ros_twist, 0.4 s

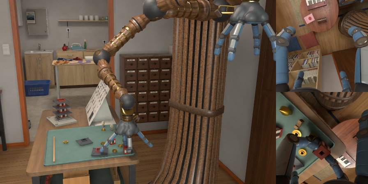R 507 -29 28, -3 -5 -100, 53 85 -6, 32, tips 0 -27 161, 138 0 165, 0 25 161, -141 0 162. L 473 564 607, 0 0 -100, 0 -100 0, 195, tips 0 110 179, 110 0 179, 0 -110 179, -110 0 179. Base. Camera 1467 983 721, -69 -67 -25, -70 72 1

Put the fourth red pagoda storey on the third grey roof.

right_twist: {linear: {x: 0.003, y: 0.005, z: 0.077}, angular: {x: 0.00, y: 0.00, z: 0.00}}
right_gripper: {position: 0.017}
right_thumb: {thumb_x: 0.000, thumb_y: 0.003, thumb_z: -0.001}
right_index: {index_x: -0.024, index_y: 0.000, index_z: 0.016}
right_middle: {middle_x: 0.000, middle_y: -0.003, middle_z: -0.003}
right_ring: {ring_x: 0.027, ring_y: 0.000, ring_z: 0.018}
left_twist: {linear: {x: 0.000, y: 0.000, z: 0.000}, angular: {x: 0.00, y: 0.00, z: 0.00}}
left_gripper: {position: 0.195}
left_thumb: {thumb_x: 0.000, thumb_y: 0.000, thumb_z: 0.000}
left_index: {index_x: 0.000, index_y: 0.000, index_z: 0.000}
left_middle: {middle_x: 0.000, middle_y: 0.000, middle_z: 0.000}
left_ring: {ring_x: 0.000, ring_y: 0.000, ring_z: 0.000}
cmd_vel: {linear: {x: 0.000, y: 0.000}, angular: {z: 0.000}}
